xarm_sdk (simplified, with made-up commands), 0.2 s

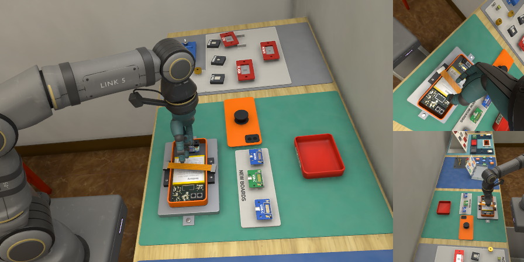R 378 143 70, -3 -62 -78, 5 78 -62, 21, tips 12 16 104, 12 63 106, 6 36 62. Camera 493 -333 611, -12 70 -70, 99 3 -14
arm.set_servo_cartesian([377.9, 143.0, 70.4, -141.6, 0.3, 176.5])
arm.set_gripper_position(221)
arm.move_thumb(12.5, 16.0, 104.3)
arm.move_index(12.4, 62.8, 105.6)
arm.move_middle(5.7, 36.3, 61.7)

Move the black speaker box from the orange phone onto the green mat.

arm.set_servo_cartesian([377.7, 152.9, 68.4, -146.8, 3.8, 163.8])
arm.set_gripper_position(313)
arm.move_thumb(12.5, 10.0, 104.3)
arm.move_index(12.4, 67.9, 105.6)
arm.move_middle(5.7, 36.3, 61.8)
